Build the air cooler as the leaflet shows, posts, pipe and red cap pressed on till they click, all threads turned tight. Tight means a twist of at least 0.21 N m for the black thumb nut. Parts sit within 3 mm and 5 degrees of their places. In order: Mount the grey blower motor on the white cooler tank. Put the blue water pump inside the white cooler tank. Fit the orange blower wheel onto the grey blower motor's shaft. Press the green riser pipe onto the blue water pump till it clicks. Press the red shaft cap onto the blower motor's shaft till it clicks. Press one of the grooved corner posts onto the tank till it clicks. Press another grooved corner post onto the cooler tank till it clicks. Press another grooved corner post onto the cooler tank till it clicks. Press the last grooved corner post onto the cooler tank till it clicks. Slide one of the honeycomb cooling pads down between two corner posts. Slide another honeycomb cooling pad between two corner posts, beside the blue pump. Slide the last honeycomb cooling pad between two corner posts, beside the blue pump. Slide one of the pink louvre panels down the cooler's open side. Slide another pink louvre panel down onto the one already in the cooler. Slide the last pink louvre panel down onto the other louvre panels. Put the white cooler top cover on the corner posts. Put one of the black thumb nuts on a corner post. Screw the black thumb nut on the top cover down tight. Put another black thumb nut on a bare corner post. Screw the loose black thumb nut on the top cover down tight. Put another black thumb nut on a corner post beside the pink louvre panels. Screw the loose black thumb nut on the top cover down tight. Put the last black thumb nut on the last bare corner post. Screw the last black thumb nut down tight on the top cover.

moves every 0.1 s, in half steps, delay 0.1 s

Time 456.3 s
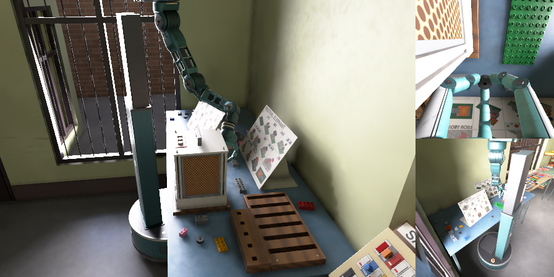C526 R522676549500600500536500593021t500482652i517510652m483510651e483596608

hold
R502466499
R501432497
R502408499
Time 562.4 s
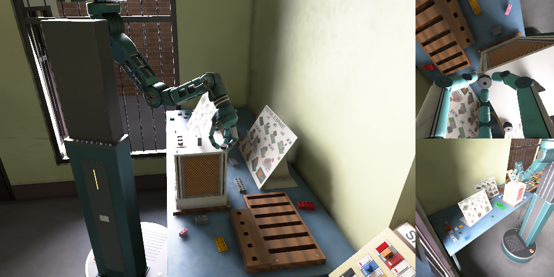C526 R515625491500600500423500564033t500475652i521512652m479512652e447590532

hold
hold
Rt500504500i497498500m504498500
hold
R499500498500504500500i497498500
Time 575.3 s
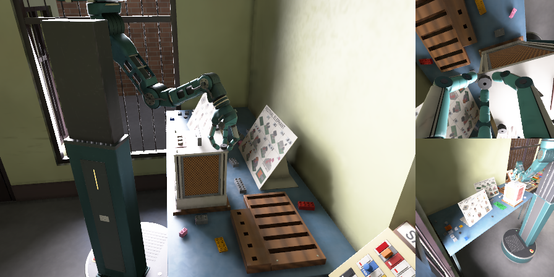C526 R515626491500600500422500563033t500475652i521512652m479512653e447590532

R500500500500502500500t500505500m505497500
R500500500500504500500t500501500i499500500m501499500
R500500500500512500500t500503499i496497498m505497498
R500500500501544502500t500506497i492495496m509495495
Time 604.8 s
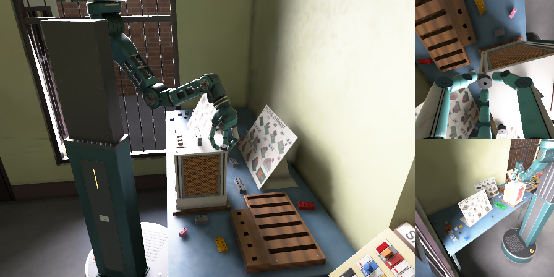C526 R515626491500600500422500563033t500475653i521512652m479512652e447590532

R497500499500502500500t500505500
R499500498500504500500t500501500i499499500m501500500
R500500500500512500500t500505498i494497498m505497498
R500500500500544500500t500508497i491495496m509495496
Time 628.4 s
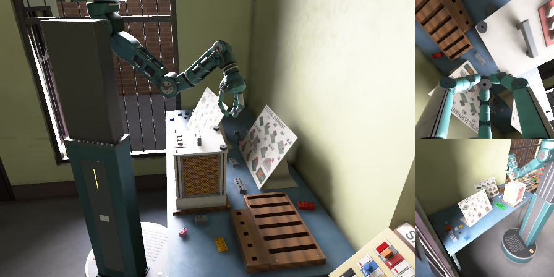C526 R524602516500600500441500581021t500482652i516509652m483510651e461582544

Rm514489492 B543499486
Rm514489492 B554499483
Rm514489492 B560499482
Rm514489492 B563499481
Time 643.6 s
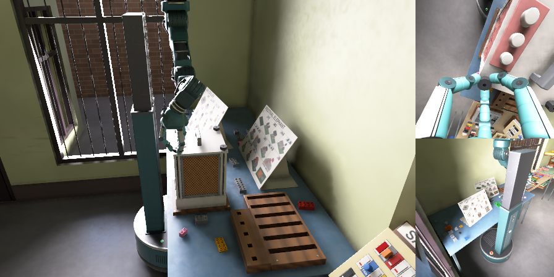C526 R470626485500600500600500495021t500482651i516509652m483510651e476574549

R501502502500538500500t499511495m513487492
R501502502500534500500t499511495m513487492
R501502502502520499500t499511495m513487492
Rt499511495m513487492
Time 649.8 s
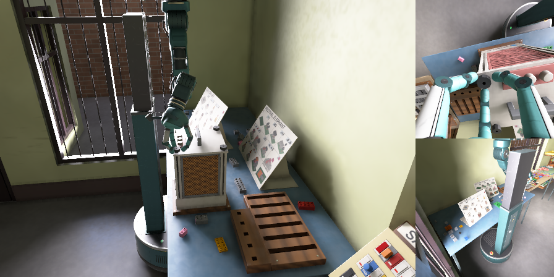C526 R471625485500600501542500591033t500475652i521512652m478512652e470590562

R498500501500428500500
R498500501499466498500
R500500500499492498500
hold
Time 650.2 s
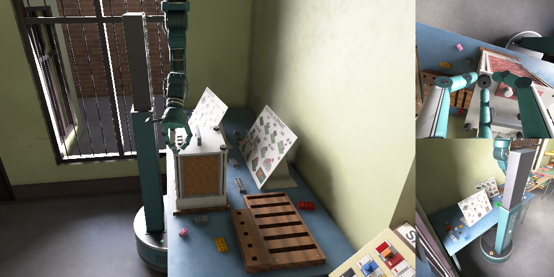C526 R470625485500600500510500599033t500475652i521512652m478512652e467592564

R500500500500500500500
hold
Rt500502500i497498500m502499500
R498500501t500504500i496498500m504498500
R498502501500502500500i496498500
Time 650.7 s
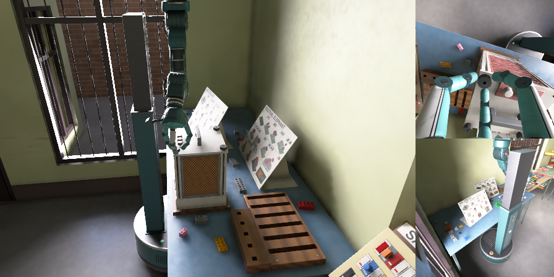C526 R470625485500600500510500599031t500476652i520512653m479512652e467592564

R500502500500504500500t500501500i499500500m501499500
R500500500500516500500t500502499i496497498m503498498
R501500502500546500500t500507497i490494495m509495496
R501500502501576502500t500508496i489494494m510494495
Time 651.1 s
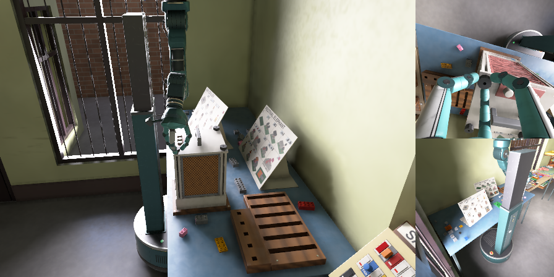C526 R470625485500600500519500598025t500479652i517510652m482510652e468591564

R503498501501592502500
R502498499500596500500t500508497i490494495m511494495
R502498499500598500500t500509496i489493494m512493494
R500498500500596500500t500510496i487493493m513492493
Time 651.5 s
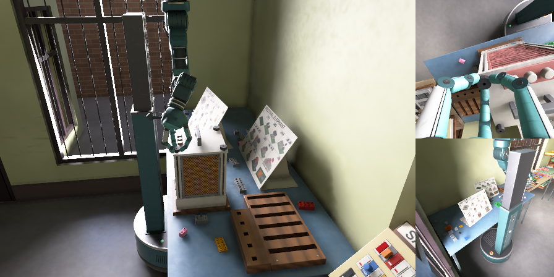C526 R470626485501600500574500567022t500480651i516509651m483510651e473586558

R500498500501596502500
R500498500501596502500
R502498499500596500500
R500498500500588500500
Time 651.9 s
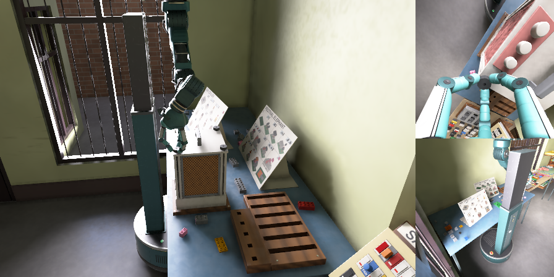C526 R470626485500600500600500505021t500480651i515509651m483510651e476574549

R498496501500554500500
hold
hold
R498498501500500500500
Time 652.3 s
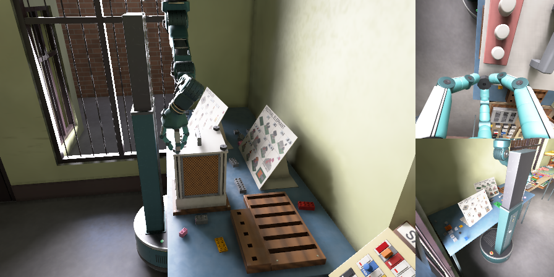C526 R470626485500600500596500473021t500481651i516509651m483510651e475569545

hold
Rt500507497i491495495m510494495
R500498500t500502499i497499499m503498499
R500498500500498500500t500499500i501500500m499500500
R500498500500496500500t500499500i501501500m499501500
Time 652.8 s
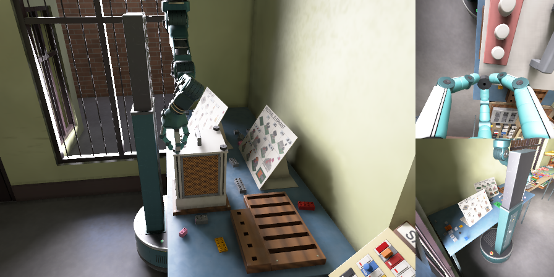C526 R470626485500600500596500473024t500479651i517510652m482510652e476569545

R500498500500486500500t500498500i501501500m498501500
R500500500500454500500
R500500500500422500500
R499502503500406500500
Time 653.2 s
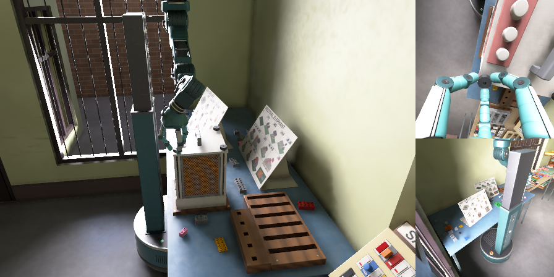C526 R470625485500600500600500503027t500477651i518510652m480511652e475575549

R499500503500404500500
R499500503500404500500i500500499
R498500501500404500500
R498502501500406500500
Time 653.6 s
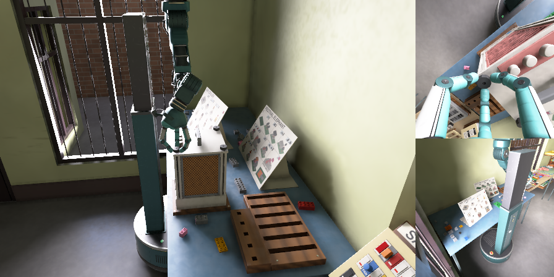C526 R470625485500600501575500566028t500477651i518510651m480511652e473586559

R500500500500406500500
R500500500499404498500t500499500i503501501m499501500
R498500501499412498500
R498500501497446499500i502501501
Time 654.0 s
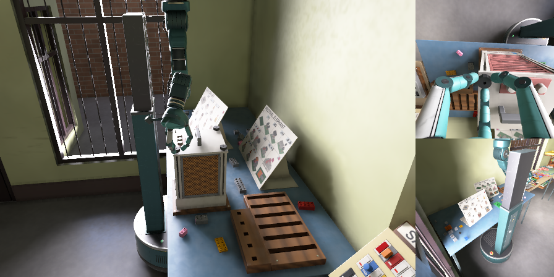C526 R470625485500600500519500598030t500477651i520511652m480512652e468591563

Rt500499501m499501501
R500500500500498500500t500499501i501501501
R500500500t500499501
Rt500503500i498499500m502499500
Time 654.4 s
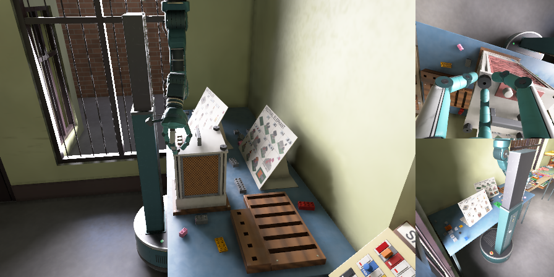C526 R470625485500600500510500599033t500475652i521512653m478512652e467592564

Rt500505500i496497500m504498500
R498500501500502500500m504498500
R500500500500504500500t500502499i497498499m503498499
R500500500500516500500t500506497i493496496m508496496
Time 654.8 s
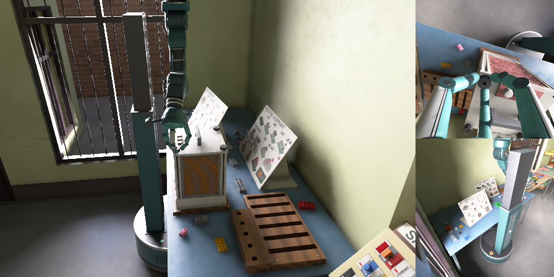C526 R470625485500600500512500599025t500479653i518510652m482511653e467592564

R500500500500546500500t500508496i490494494m511494494
R500500500500576500500
R501498502500592500500t500509497i490494496
R501498502500596500500
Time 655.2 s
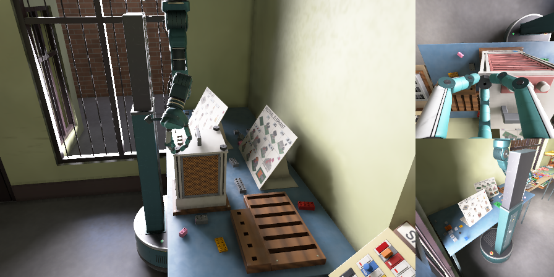C526 R470626485500600500555500584022t500480652i516509651m483510651e471589562

R500498500501596502500t500509496i489494495m511494495
R500498500501596502500t500511495i488493493m513493494
R500498500500596500500t500512495i486492492m514492493
R500498500500596500500
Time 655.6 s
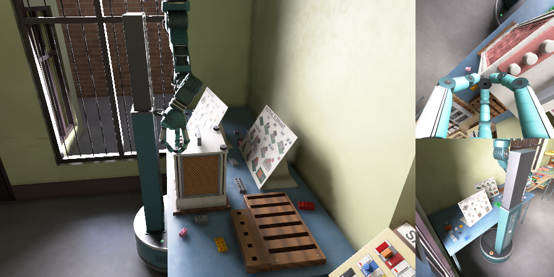C526 R470626485500600500595500530022t500481652i516509651m483510651e475581554

R500498500500596500500
R500498500500588500500t500511495
R500498500500554500500
hold
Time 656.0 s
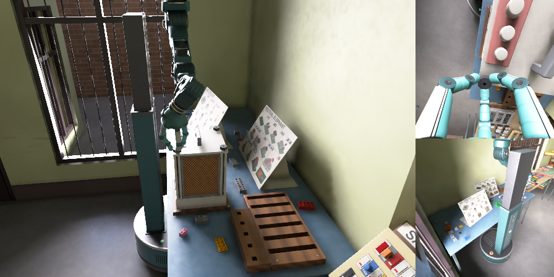C526 R470626485500600500596500474021t500481652i516509651m483510651e476569545

hold
Ri487492493
Rt500505498i494496497m507496497
R500498500500498500500t500499500i500500501m500500501
R500498500500496500500i501500500m499500500
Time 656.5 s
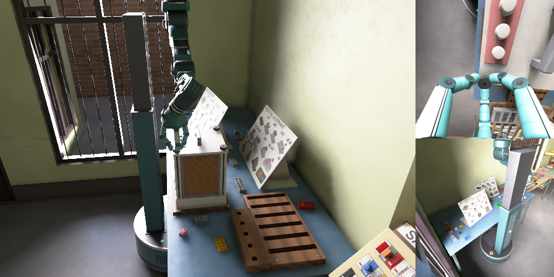C526 R470626485500600500596500473022t500480652i517510652m483510652e476568545

R500500500500488500500t500499500i501501500m499501500
R500500500500458500500t500498500i501501499m498501499
R500500500499426498500i502501499m498501499
R499500503500408500500
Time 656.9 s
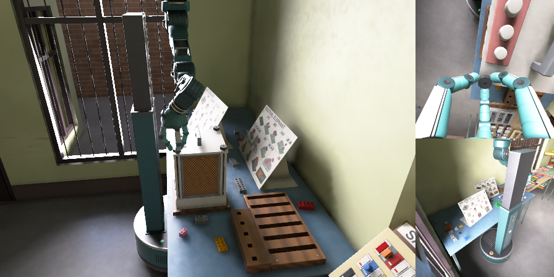C526 R470625485500600500600500493027t500478652i519511652m481511652e475575549

R499500503500404500500t500499500
R499500503500404500500
R498500501500404500500t500499500i501501501m499500501
R498500501500404500500t500498500m499501501
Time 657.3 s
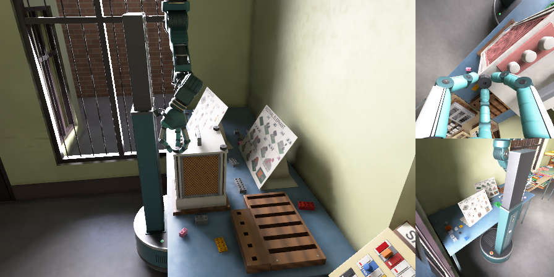C526 R470625485500600501582500557030t500477652i520511651m480512651e473586558

R498502501500404500500i502501501
R498502501500404500500
R500500500497412499500
R500498500497444499500
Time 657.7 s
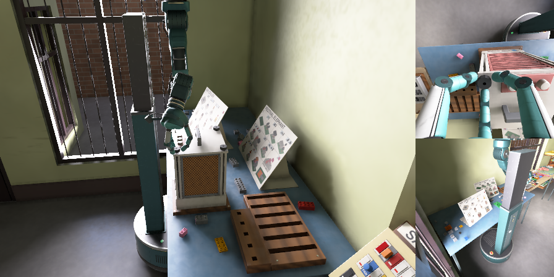C526 R470626485500600501527500596033t500475652i521512652m479512652e468591563

R498500501500478500500
hold
hold
Rt500502500i498499500m502499500
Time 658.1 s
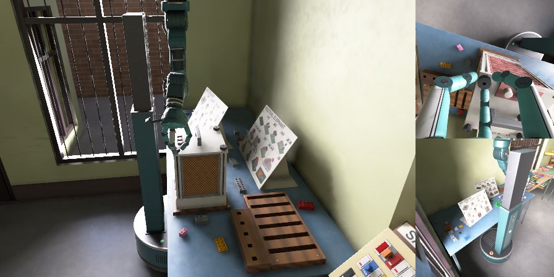C526 R470625485500600500510500599033t500475652i522512652m479512652e467591564

Rt500505500i496498500m503498500
R501500502500504500500
R500500500500512500500t500501500i499499500m501500500
R500500500500544500500t500503499i495497498m505497498
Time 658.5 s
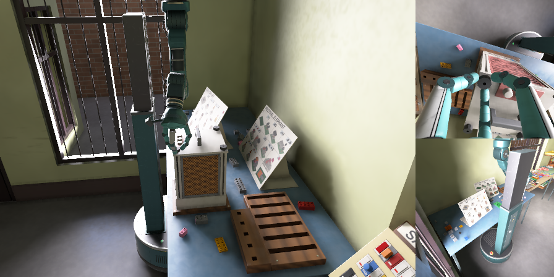C526 R470625485500600500513500599026t500479652i518511652m481511652e467591564

R500500500500576500500t500506497i492495496m509495496
R501500502500592500500t500505498i493496497m508496497
R500500500500594500500t500506497i493496496m508495496
R500498500500596500500t500507497i492495496m509495496
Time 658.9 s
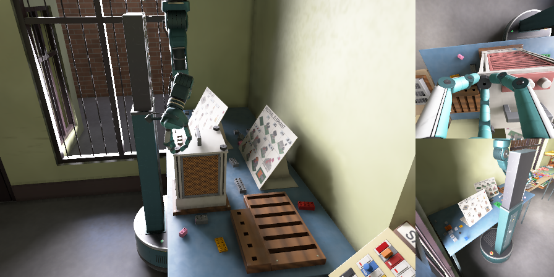C526 R470626485500600500560500580023t500480652i516509651m483510652e472588560

R500498500500596500500t500508496i491494495m511494494
R500498500501596502500t500509496i489494494m513493493
R500498500501596502500t500510495i488493493m514492492
R500498500500596500500m514492493
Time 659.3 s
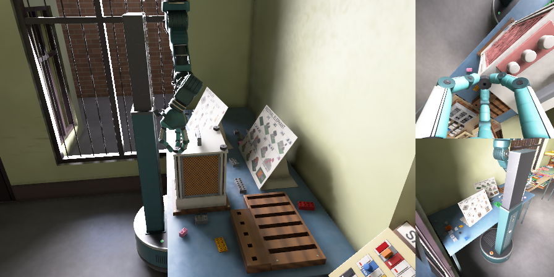C526 R470626485500600501597500523022t500480651i516509651m483510651e475578552

R499498498498590501500t500506498i493496497m509495496
R499496498500558500500
Rt500506497i492495496m510494495
Rt500508496i490494494m511493494
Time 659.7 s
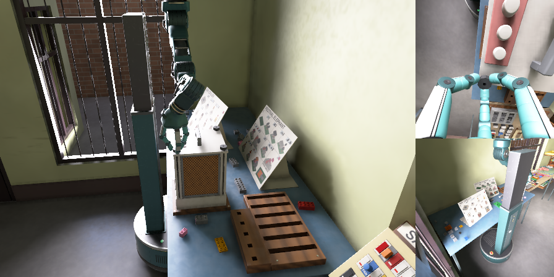C526 R470626485500600500596500472022t500480652i516509651m483510651e475568545

R498498501t500506497i492495496m509495496
hold
hold
Rt500504498i494496497m507496497
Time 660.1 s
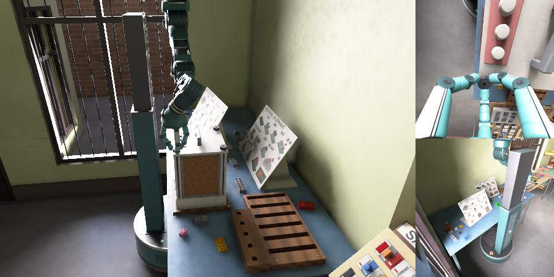C526 R470626485500600500596500473022t500480651i516509651m483510651e475569545

R499498498500498500500t500502499i498499499m502499499
R499498498500496500500t500499500i501500500m499500500
R500498500498488501500t500499500m499501500
R500500500500458500500t500498500i501501500m498501500
R500502500500426500500
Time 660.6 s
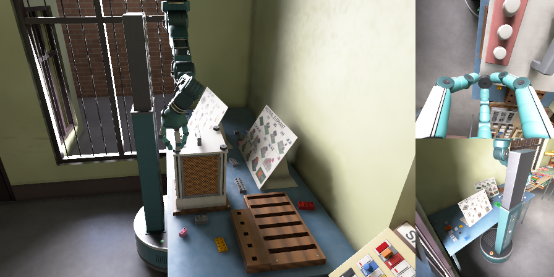C526 R470625485500600500599500486026t500478651i518510652m481511652e476572547

R499502503500408500500
R499500503500404500500i500500499
R499500503500404500500
R498500501500404500500
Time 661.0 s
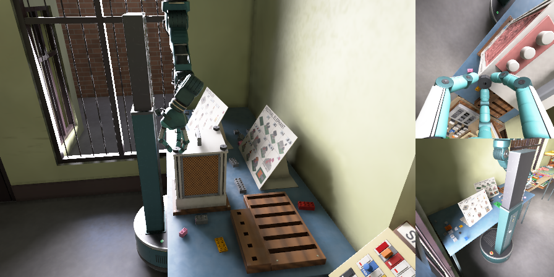C526 R470625485500600500587500550028t500478651i519511651m480511652e474584556

R498500501500404500500t500499500i501501500m499500500
R500500500500404500500i502501501m499501500
R500500500500404500500t500498501
R498500501500412500500i502501501m499501501
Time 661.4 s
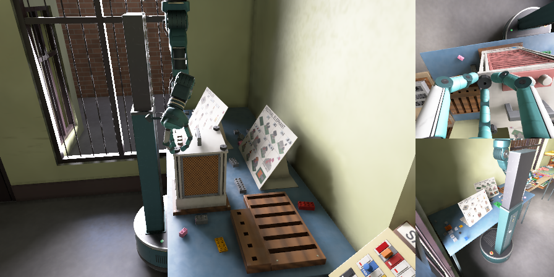C526 R470626485500600501535500594030t500476652i520512651m479512652e469590563

R498500501497444499500
R498502501499478498500t500499500
R500500500i501501501
hold
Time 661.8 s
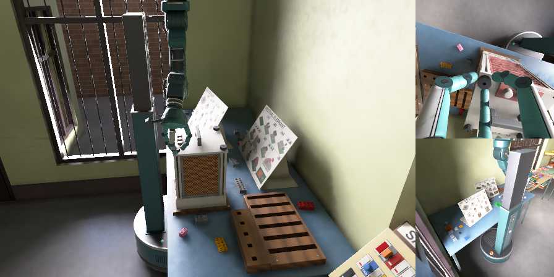C526 R470626485500600500510500599033t500475652i521512652m478512653e467592564

R500500500500500500500
hold
Rt500504500i495497500m505497500
R501500502
R501500502500504500500t500504501
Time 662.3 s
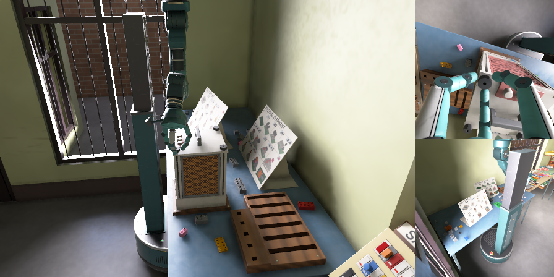C526 R470626485500600500510500599029t500477652i520512653m480511653e467592564

R501500502500506500500t500501500i498499499m503498499
R500500500500526500500t500504498i494496496m507496496
R500500500501560502500t500506496i492495495m509495495
R500500500501586502500t500507496i491495495m510494494
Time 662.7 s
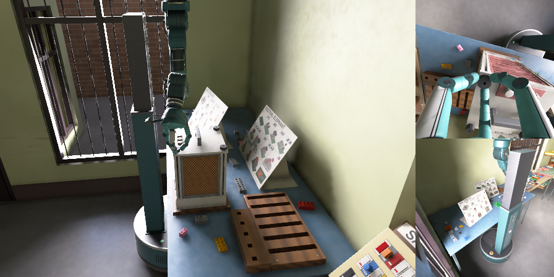C526 R470626485500600500523500597023t500479652i516509652m483510652e469591563

R500498500500594500500t500507497m510494495
R500498500500596500500t500508496i490494495m511493494
R498498501500596500500t500509496i488493494m513493493
R498498501500596500500t500508497i490494495m511493495
